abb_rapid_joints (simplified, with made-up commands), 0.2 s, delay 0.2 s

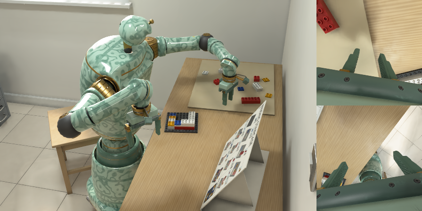R joints 152 79 -108 112 -130 148 -170, 404 -411 234, 1 0 -100, -55 -83 -1, 110. L joints 104 39 -87 93 -127 113 3, 561 198 63, -1 0 -100, -25 -97 0, 46. Torso joints 206. Base. Camera 971 -1417 1144, -37 74 -56, 91 42 -5
T_ROB_R: MoveAbsJ [151.7,79.1,-107.7,112.4,-130.1,147.7,-170.5], v10, fine, tool0;
T_ROB_R: g_MoveTo 110.0;
T_ROB_L: MoveAbsJ [103.5,38.9,-87.2,93.3,-127.5,113.2,2.8], v10, fine, tool0;
T_ROB_L: g_MoveTo 46.0;
Set_torso [206.2];
Set_base [0.0,0.0,0.0];

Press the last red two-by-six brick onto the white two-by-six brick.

T_ROB_L: MoveAbsJ [103.1,39.3,-86.4,83.1,-128.8,113.3,9.2], v300, fine, tool0;
Set_base [0.1,-0.1,0.0];
